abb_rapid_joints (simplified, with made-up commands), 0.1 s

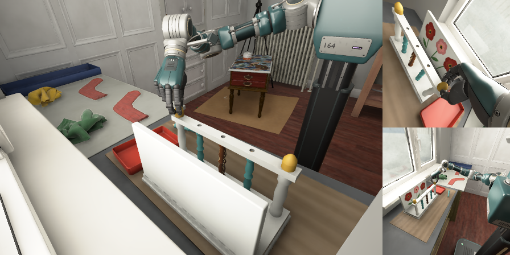R joints 54 55 -39 93 72 -73 -3, 605 -260 212, 0 0 -100, 87 48 0, 18, tips 15 31 124, 24 65 125, 6 63 125, -10 41 58, -21 40 52. Torso joints 712. Base. Camera 952 134 484, -59 -59 -55, -68 73 -5
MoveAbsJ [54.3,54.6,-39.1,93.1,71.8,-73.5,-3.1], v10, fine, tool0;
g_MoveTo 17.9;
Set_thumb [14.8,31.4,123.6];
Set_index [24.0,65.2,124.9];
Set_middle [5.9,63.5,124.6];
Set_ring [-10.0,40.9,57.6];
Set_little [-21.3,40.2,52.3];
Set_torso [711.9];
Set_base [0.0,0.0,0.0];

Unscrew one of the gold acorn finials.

MoveAbsJ [58.1,50.7,-38.5,80.5,87.8,-80.8,-38.1], v600, fine, tool0;
g_MoveTo 3.1;
Set_thumb [16.0,47.8,117.8];
Set_index [22.6,55.8,122.1];
Set_middle [5.8,56.0,121.5];
Set_ring [-10.4,41.2,57.1];
Set_little [-21.3,41.2,51.3];
